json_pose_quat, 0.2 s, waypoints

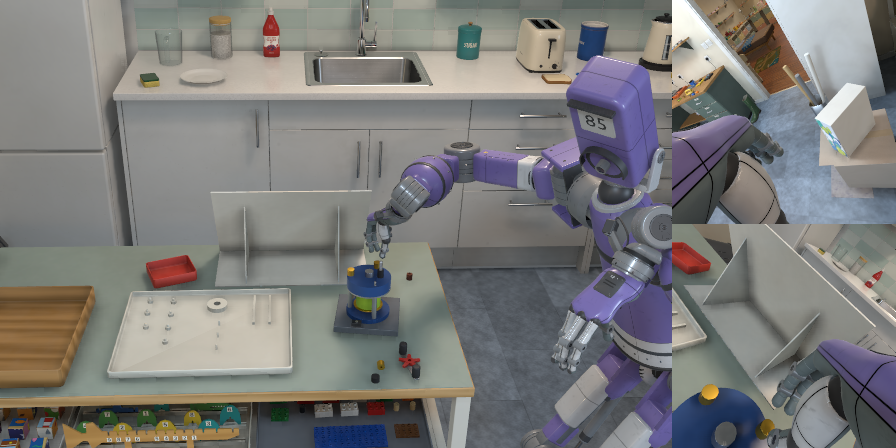R 479 -352 178, 0 0 -100, 23 -97 0, 21, tips 13 29 124, 24 64 125, 7 65 125, -10 41 61. L 362 385 397, 0 0 -100, -94 -34 0, 96, tips 15 12 123, 21 -106 124, 4 -106 125, -13 -107 122. Base. Camera 1018 1305 1169, -22 -86 -47, -97 24 2
{"right": {"position": [0.479, -0.352, 0.178], "rotation": [0.001, -0.993, -0.115, -0.002], "gripper": 0.021, "thumb": [0.013, 0.029, 0.124], "index": [0.024, 0.064, 0.125], "middle": [0.007, 0.065, 0.125], "ring": [-0.010, 0.041, 0.061]}, "left": {"position": [0.362, 0.385, 0.397], "rotation": [0.001, -0.819, 0.573, -0.001], "gripper": 0.096, "thumb": [0.015, 0.012, 0.123], "index": [0.021, -0.106, 0.124], "middle": [0.004, -0.106, 0.125], "ring": [-0.013, -0.107, 0.122]}, "base": [0.000, 0.000, 0.000]}

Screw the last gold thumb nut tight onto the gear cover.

{"right": {"position": [0.479, -0.352, 0.204], "rotation": [0.001, -0.994, -0.113, -0.002], "thumb": [0.014, 0.029, 0.124], "index": [0.024, 0.066, 0.125], "middle": [0.007, 0.066, 0.125], "ring": [-0.010, 0.040, 0.065]}, "left": {"position": [0.362, 0.385, 0.396], "rotation": [0.002, -0.818, 0.575, -0.002]}, "base": [0.000, 0.000, 0.001]}
